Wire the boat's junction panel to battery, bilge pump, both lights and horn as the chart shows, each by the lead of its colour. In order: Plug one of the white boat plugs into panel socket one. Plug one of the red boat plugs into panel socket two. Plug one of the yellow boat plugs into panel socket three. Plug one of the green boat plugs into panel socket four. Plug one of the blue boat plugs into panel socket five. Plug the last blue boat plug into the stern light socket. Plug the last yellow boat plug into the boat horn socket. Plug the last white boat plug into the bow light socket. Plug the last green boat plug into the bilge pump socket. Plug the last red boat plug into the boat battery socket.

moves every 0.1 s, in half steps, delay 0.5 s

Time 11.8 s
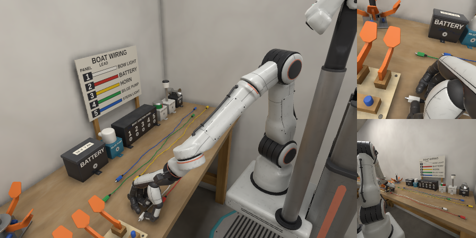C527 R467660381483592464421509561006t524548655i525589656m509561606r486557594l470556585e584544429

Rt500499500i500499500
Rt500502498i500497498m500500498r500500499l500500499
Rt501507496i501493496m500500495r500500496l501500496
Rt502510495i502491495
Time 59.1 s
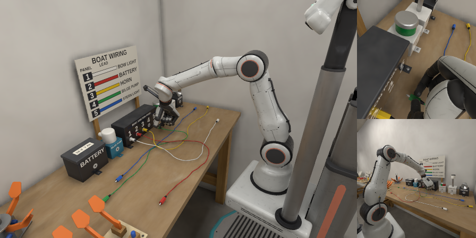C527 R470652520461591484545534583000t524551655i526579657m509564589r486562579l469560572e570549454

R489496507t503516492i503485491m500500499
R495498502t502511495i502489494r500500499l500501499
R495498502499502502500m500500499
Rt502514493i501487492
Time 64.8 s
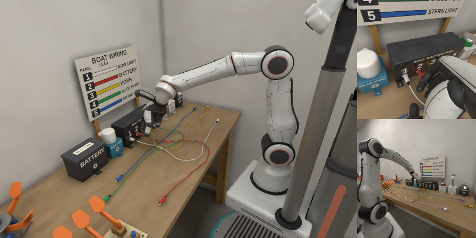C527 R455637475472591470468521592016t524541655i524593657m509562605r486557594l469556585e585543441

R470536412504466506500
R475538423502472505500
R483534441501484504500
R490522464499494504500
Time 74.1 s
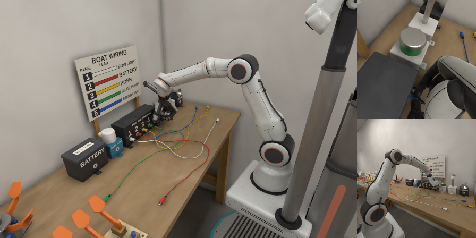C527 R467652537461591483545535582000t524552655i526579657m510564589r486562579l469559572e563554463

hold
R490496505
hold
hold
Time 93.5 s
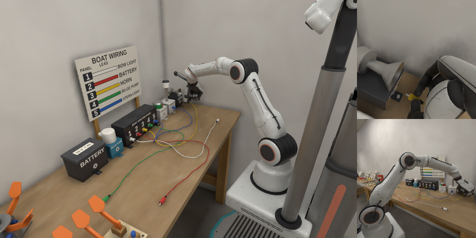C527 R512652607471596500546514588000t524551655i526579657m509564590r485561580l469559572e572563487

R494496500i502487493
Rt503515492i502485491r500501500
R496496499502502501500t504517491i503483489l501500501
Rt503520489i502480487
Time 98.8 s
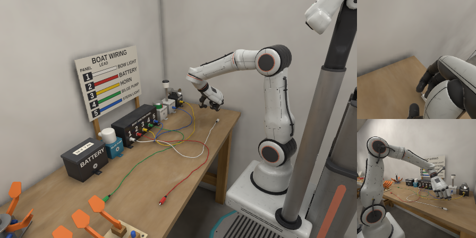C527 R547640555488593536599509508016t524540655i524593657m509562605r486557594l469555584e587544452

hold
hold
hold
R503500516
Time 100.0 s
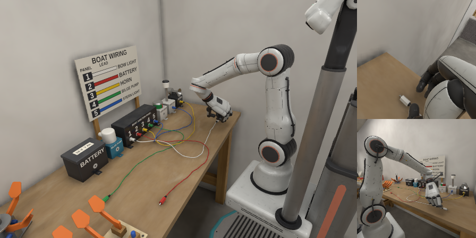C527 R558650545497592538599509486016t524540655i524593657m509562605r486557594l469555584e588544452

Ri501494500
Rt500502500i501495500
Rt500503500i500495500
Rt500504500i500495500
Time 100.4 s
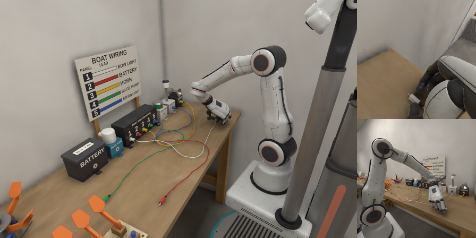C527 R558658549498592538599508486012t524543655i524590657m509562605r486557594l469555584e584545457

Rt500499500i499500500
Rt501503498i501497498m500500499r500500499l501500499
Rm500500496r500501497l501501497
Rt500504499i500496499r500500496
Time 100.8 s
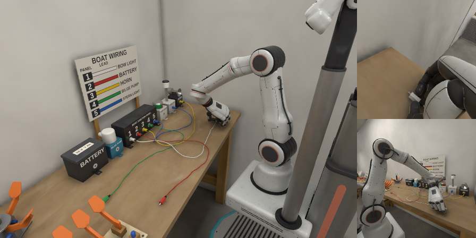C527 R558660549498592538599508486005t524546655i526584657m509562605r486557594l469555584e584546457

Rt500503499m500500496r500501496l500501497
R501496498i500497499m500500496r500501496l500501497
R498488499m500500496r500501496l500501497
R496474501500498500500t500504499i500497499m500500496r500501497l500500497
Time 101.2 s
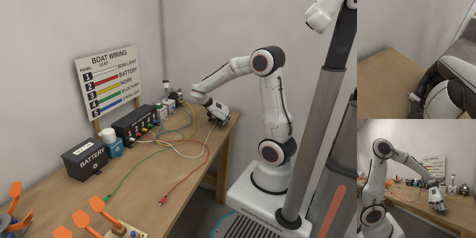C527 R558660549498592538599508486003t524548655i526582656m509562605r486557594l470555584e584546457

R489454500500488500500m500501496r500501497l500500497
R478438501497478501500t500504499i500496499m500501496r500501496l500501497
R461434501496470501500t501505498i501495498m500501496l501501497
R447438504496466501500m500501496r499501497l501501497
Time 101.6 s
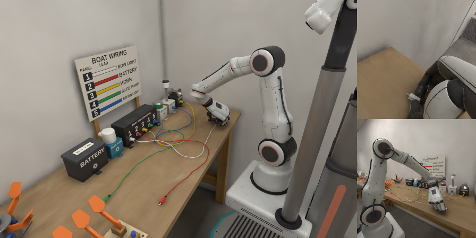C527 R558660549498592538599508486001t524549654i526580656m509562600r486558589l470557580e584546457

R438454505496464501500t501507497i501494497l500501498
R434468506497462501500r499501498
R432482505497462501500t501506498i501495498m500500499r500501498
R432488505497462503500i501494497
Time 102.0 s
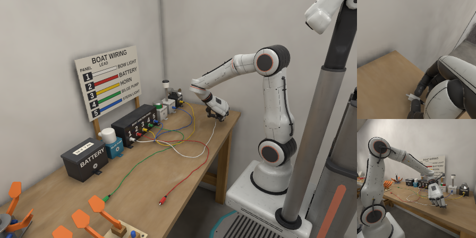C527 R555651549494593537599509495000t524550654i526579656m509563594r486559584l469558576e587544453

R433496503495464502500t501507497i502493496r500501499
R432500505495464502500t501508497i502492496
R431502507497462503500t501510496i502491495
R431504507497462503500i501490495
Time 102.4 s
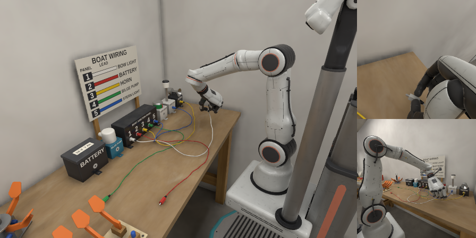C527 R542640550485594531597509521000t524550654i526579656m509564590r485560581l469559573e589543449

R431508507497462503500t501510495l500500499
R430512511497462503500
R429520512497462503500
R429526514496462505500
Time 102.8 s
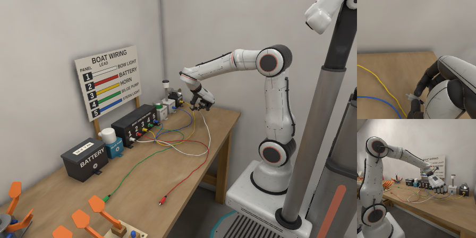C527 R526639550477595522588510547000t525551655i527579657m509564589r486561580l469559573e586544450

R430536517496464505500
R435538521497470503500
R448534519497480503500
R465524515499490504500
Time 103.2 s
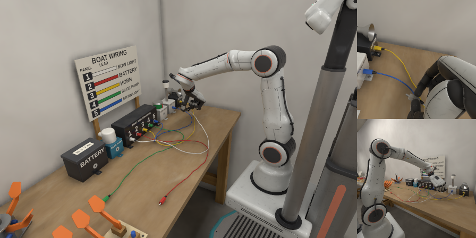C527 R510641552472595511571513569000t524551655i526579657m509564589r486561579l468559572e582545453

R482512508
hold
Rt501509496i502491495
Rt501505498i501494497m500501499
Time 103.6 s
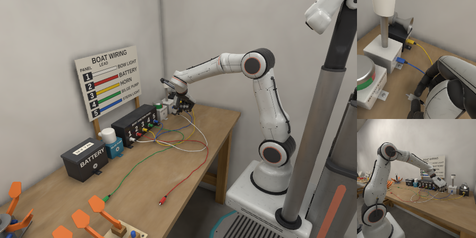C527 R494649555470595500550516585000t524551655i526579657m509564589r486561579l468559572e575549460

R499500502l501500501
R488500510500498500500t501509496i502491495m500500501r500500501
R475500516501494498500t501511495i502489494
R470498519t501512495r500500499
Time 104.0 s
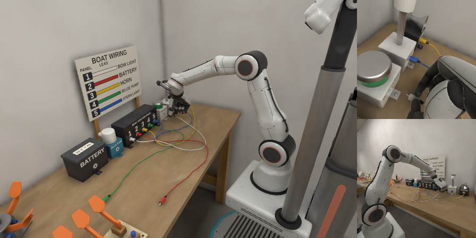C527 R489652557469595497546517587000t524551655i526579657m509564589r486561579l468559572e571551463

R473498516500498500500m500500499
R481498510t502513494i503487493
R489498507t502515493i503485492
R492498504t501512495i502488494l500500499
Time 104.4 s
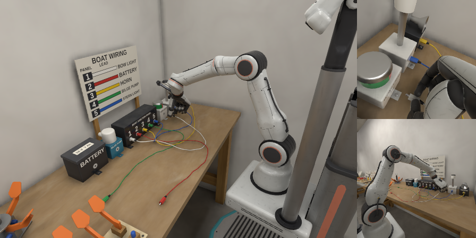C527 R488652557469595497546517587000t524551655i526578657m509565589r486561580l468559572e570551464

R495496502499502502500
R496498501t502514493i503486492l501500500
R497498501502502501500t503517492i504484490
R498498499t503519490i503482488
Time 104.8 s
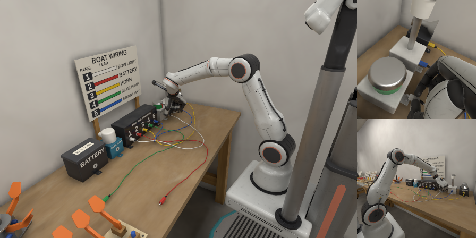C527 R482652561470595496544517588000t524551655i526579657m509564589r486561580l469559573e566554467

R494494498t504520489i499479485
R489490496500500500500t505522487i495479486
R494494498500502500500t507523487i502476485
R496498501500504500500i505476484
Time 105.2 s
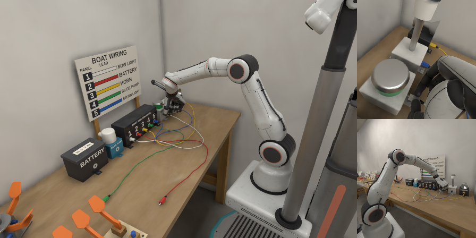C527 R480652562469595496545518588000t524551655i527578657m509564589r486561579l468559572e565555468

R491498501500504500500
R489498502500504500500
R488498504
R487498506
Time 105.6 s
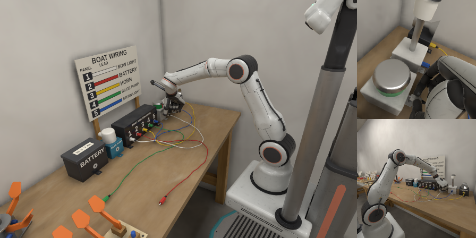C527 R480652562470595497546517587000t521552655i527579657m509564589r486561579l469559572e564556468

R487498506t507522487i505475483
hold
hold
R500498500502492501500t506523488
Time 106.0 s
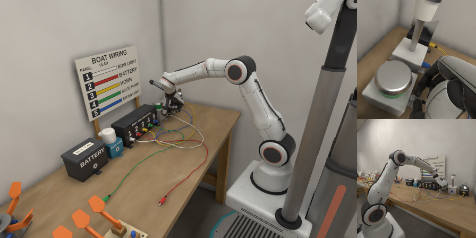C527 R479652562470595498549517585000t520553654i526579658m509564589r486561579l469559572e563557469

R506498500502488501500
R506498500500492500500
R504498499498496499500t504517491i504481488
R503498499t501506497i501493496
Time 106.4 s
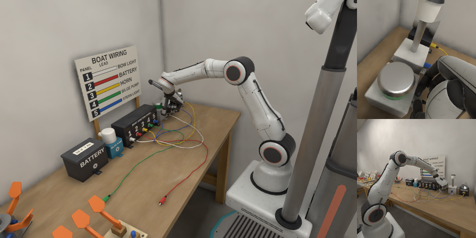C527 R478652563470595498549517585000t520552654i526579658m509564589r486561579l469559572e562557470

R500498500t500499500i500501500
Rt500499500
Rt500498500i500502500
Rt500498500i500503500
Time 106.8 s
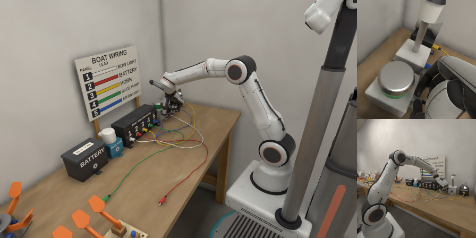C527 R478652563469595497544517588000t520552654i526579658m509564589r486561579l469559572e563556469

Rt501494500i499508500m500499503r500499502l500499502
Rt503493500i499508499m500499508
Rt503496500i499505499m500497510r500497508l501497507
R510488497t503499500m500499510r500498506l501499505
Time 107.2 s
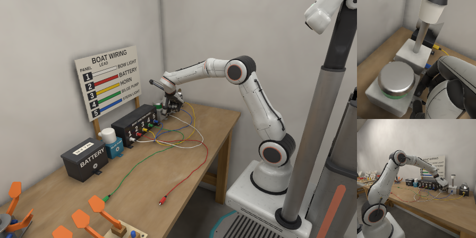C527 R478652563470595496544518588000t520551655i526580658m509564589r486561579l469559572e563556469

R522474493t502497500i500504500m500500508l502497505
R534454483500498500500m500500503r500500503l501498504
R541436470500494500500m500500503
R530436447502486501500r500500503l501500502
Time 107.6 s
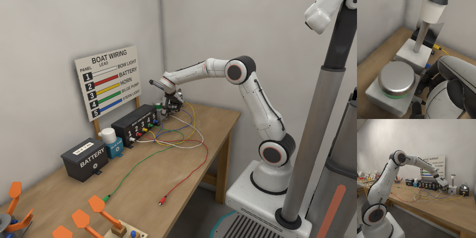C527 R478652563470595496544518588009t521545655i525587657m509563593r486560581l468558574e563557469

R504458419501482503500r500500503l501501502
R481480399499478502500r500500503
R472490396500476500500r500500503l500501502
R470492395499476502500r500499502
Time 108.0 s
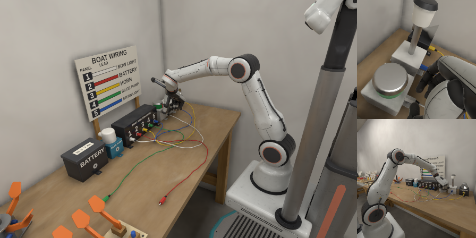C527 R482647561470595496543518588014t524542654i525592657m509562604r486558588l470555581e567554467

R470494395499474504500
R468494397499472504500
R467496398499472502500
R467498398499472504500
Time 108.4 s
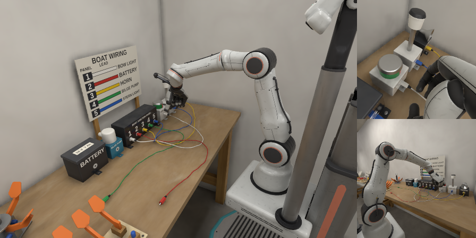C527 R484638548468595494534517593015t524541655i525593657m509561605r486558591l470555583e577547455

R465498398499470504500
R465498398499470504500
R464498400499470504500
R464500400501468504500
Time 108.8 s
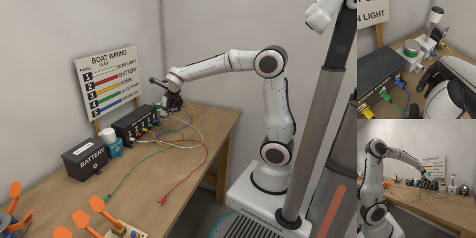C527 R476636522469594489513516598015t524541655i525593657m509561605r486557594l470556585e584544447

R462500399500468506500
R462502399498470506500
R463502397499470504500
R462504399499470504500
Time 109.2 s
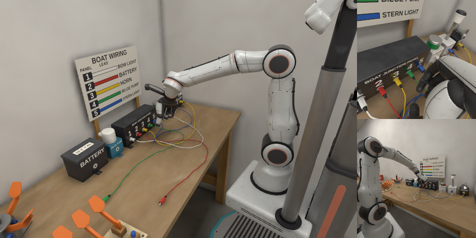C527 R469636500470594483492515598015t524541655i525593657m509561605r486557594l470556585e589543442

R462504399499470504500
R462506399499470504500
R462508399498472506500
R463510397498472506500
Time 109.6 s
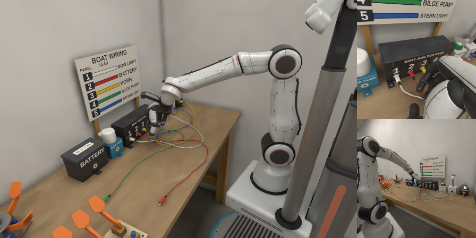C527 R461636478472593478469513594015t524541655i525593657m509561605r486557594l470556585e590542440

R464512400499472504500
R464514402499474504500
R464518400499476504500
R464524402499478504500
